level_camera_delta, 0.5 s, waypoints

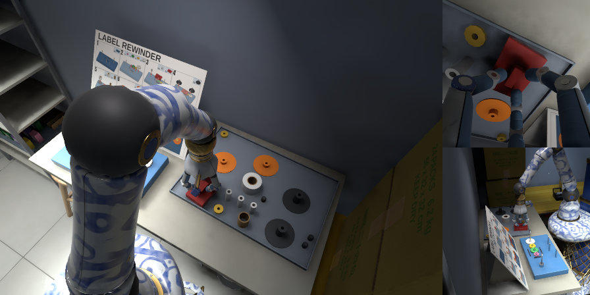R -29 708 409, 0 100 0, -81 0 59, 31, tips 0 -24 147, 20 11 146, -20 12 147. Camera 756, 3 79 61, 100 -4 0

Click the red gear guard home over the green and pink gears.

R500508500500500500476t500505500i493497500m508496500
